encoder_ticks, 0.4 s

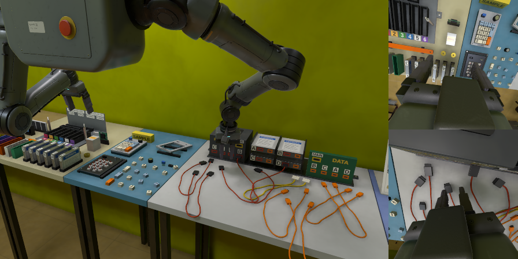R joints 47 49 -82 90 -52 -29 97, 447 -272 65, 16 6 -98, 34 -94 0, 29. L joints -23 1 11 137 39 -102 -46, 305 350 223, 26 0 -97, 0 -100 0, 94. Torso joints 609. Base. Camera -579 -568 593, 85 37 -36, 40 -92 1
2581,2605,1120,3073,1455,1722,3153,29,1786,2057,2172,3605,2486,887,1521,94,609,0,0,2048

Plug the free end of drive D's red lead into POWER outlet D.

2586,2598,1109,3086,1431,1730,3115,29,1786,2057,2172,3605,2486,887,1521,94,609,0,0,2048
